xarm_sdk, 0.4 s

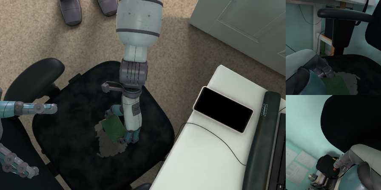R 671 -114 981, 55 83 -4, 83 -55 -4, 119, tips 21 -14 152, 30 130 154, 6 130 155. L 691 12 514, 18 -59 -79, -96 -29 0, 77, tips 22 -9 153, 30 -106 154, 7 -107 155. Camera 688 114 1678, -7 2 -100, 26 96 0
right.set_servo_cartesian([671.1, -113.7, 980.6, -139.5, -86.8, 16.1])
right.set_gripper_position(850)
right.move_thumb(21.3, -13.6, 151.9)
right.move_index(29.9, 129.6, 153.6)
right.move_middle(5.8, 130.2, 154.5)
left.set_servo_cartesian([691.4, 11.9, 513.5, -179.7, -38.2, -73.6])
left.set_gripper_position(549)
left.move_thumb(21.8, -9.3, 152.9)
left.move_index(29.9, -105.6, 154.3)
left.move_middle(6.5, -107.5, 154.5)

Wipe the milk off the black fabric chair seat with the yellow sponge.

right.set_servo_cartesian([671.2, -113.8, 980.5, -139.7, -86.8, 16.2])
right.move_thumb(21.2, -13.5, 151.9)
left.set_servo_cartesian([682.7, 42.0, 512.5, -179.9, -38.2, -73.4])
left.set_gripper_position(442)
left.move_thumb(21.6, -13.5, 153.0)
left.move_index(29.8, -104.0, 154.4)
left.move_middle(6.1, -105.3, 154.1)
